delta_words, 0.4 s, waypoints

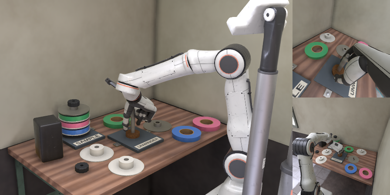R -43 685 1536, -22 96 19, 64 0 77, 39, tips 22 26 176, 21 107 178, 9 64 89, -14 61 79, -31 60 72. Base. Camera 757, 1 34 94, 100 -2 0

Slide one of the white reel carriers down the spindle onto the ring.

R left 3 up 118 near 4 tipaway 0 open 10t500492500i500508500m500498515r500497511l501496510 B500500500
